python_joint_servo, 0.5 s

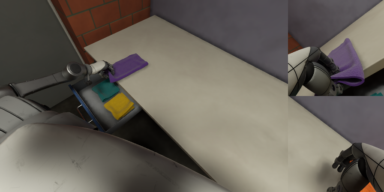R joints 61 128 -92 117 -105 27 -135, 373 -591 1002, -1 0 -100, 91 -41 0, 46, tips 14 20 134, 25 82 135, 6 82 135, -11 82 131. L joints -13 69 -15 97 -70 12 130, 509 456 836, 34 -12 -93, -88 31 -36, 15, tips 16 -35 134, 25 -66 136, 7 -66 136, -11 -65 132. Torso joints 746. Base. Head 25 58. Camera 115 28 1430, 48 22 -85, 42 -91 0
right.servo_j([1.065, 2.226, -1.608, 2.048, -1.834, 0.471, -2.352])
right.gripper.move(0.046)
right.move_thumb(0.014, 0.020, 0.134)
right.move_index(0.025, 0.082, 0.135)
right.move_middle(0.006, 0.082, 0.135)
right.move_ring(-0.011, 0.082, 0.131)
left.servo_j([-0.233, 1.208, -0.258, 1.694, -1.223, 0.213, 2.266])
left.gripper.move(0.015)
left.move_thumb(0.016, -0.035, 0.134)
left.move_index(0.025, -0.066, 0.136)
left.move_middle(0.007, -0.066, 0.136)
left.move_ring(-0.011, -0.065, 0.132)
torso.move(0.746)
base.move(0.000, 0.000, 0.000)
head.move(0.435, 1.011)

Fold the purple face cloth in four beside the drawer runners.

right.servo_j([1.065, 2.228, -1.608, 2.049, -1.831, 0.470, -2.354])
right.gripper.move(0.045)
right.move_thumb(0.013, 0.021, 0.134)
left.servo_j([-0.188, 1.272, -0.303, 1.690, -1.221, 0.254, 2.311])
left.gripper.move(0.000)
left.move_thumb(0.017, -0.044, 0.135)
left.move_index(0.025, -0.056, 0.136)
left.move_middle(0.007, -0.056, 0.136)
left.move_ring(-0.011, -0.056, 0.132)
head.move(0.434, 1.011)
